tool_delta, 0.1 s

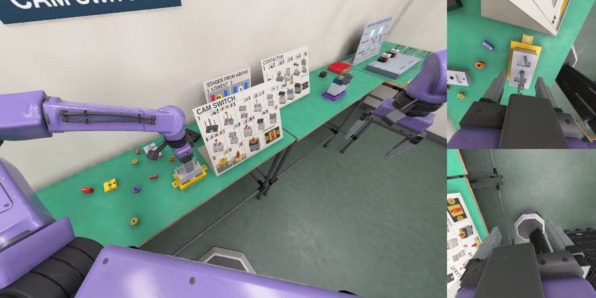R 426 328 289, 0 100 0, 65 0 -76, 94. L -148 479 326, 0 100 0, 59 0 -81, 64. Base. Camera 586, 0 77 63, 100 0 0

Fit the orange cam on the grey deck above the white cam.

R500500500 L497488450500500512500 B500500500
